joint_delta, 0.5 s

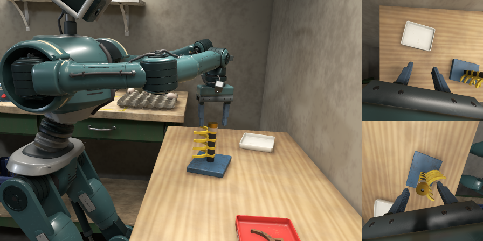R joints 94 -2 -87 69 -87 94 137, 476 78 158, 1 0 -100, -91 -41 -1, 70. L joints 74 71 -59 112 -102 85 31, 488 340 194, 43 -6 -90, -12 -99 0, 48. Torso joints 390. Base. Camera 539 -948 441, -16 95 -27, 98 17 4

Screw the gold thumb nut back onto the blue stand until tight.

R528626547677510491460500 B500500500
